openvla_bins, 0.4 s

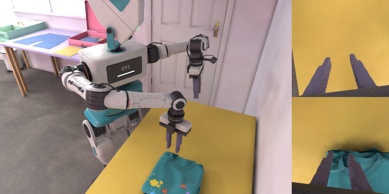R 125 232 961, 1 84 54, 81 31 -50, 35. L 273 -19 1114, 14 86 50, -38 51 -77, 46. Base. Camera 811, -1 -84 -54

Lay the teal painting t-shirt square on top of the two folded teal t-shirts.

129 108 115 123 123 128 117 128 128 128 128 128 128 92 128 128 128
